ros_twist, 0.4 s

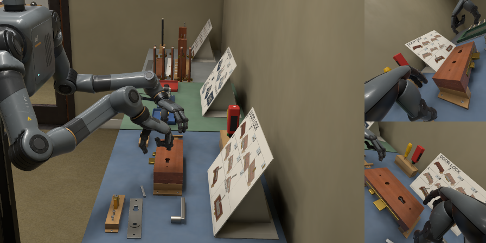R 502 -53 162, 0 4 -100, 97 24 1, 44, tips 17 6 121, 27 88 123, 6 44 75, -13 40 66. L 549 292 90, 17 -32 -93, -76 56 -33, 64, tips 17 -6 124, 27 -87 125, 6 -87 124, -13 -40 67. Base. Camera 586 -1481 826, 0 93 -37, 100 1 3

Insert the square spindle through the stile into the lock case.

right_twist: {linear: {x: -0.049, y: -0.134, z: -0.048}, angular: {x: 0.06, y: 0.04, z: -0.39}}
right_gripper: {position: 0.032}
right_thumb: {thumb_x: 0.001, thumb_y: 0.021, thumb_z: -0.024}
right_index: {index_x: -0.002, index_y: -0.022, index_z: -0.024}
right_middle: {middle_x: 0.000, middle_y: 0.000, middle_z: 0.000}
right_ring: {ring_x: 0.000, ring_y: 0.000, ring_z: 0.000}
left_twist: {linear: {x: 0.000, y: 0.000, z: 0.000}, angular: {x: 0.00, y: 0.00, z: 0.00}}
left_gripper: {position: 0.064}
left_thumb: {thumb_x: 0.000, thumb_y: 0.000, thumb_z: 0.000}
left_index: {index_x: 0.000, index_y: 0.000, index_z: 0.000}
left_middle: {middle_x: 0.000, middle_y: 0.000, middle_z: 0.000}
left_ring: {ring_x: 0.000, ring_y: 0.000, ring_z: 0.000}
cmd_vel: {linear: {x: 0.000, y: 0.000}, angular: {z: 0.000}}
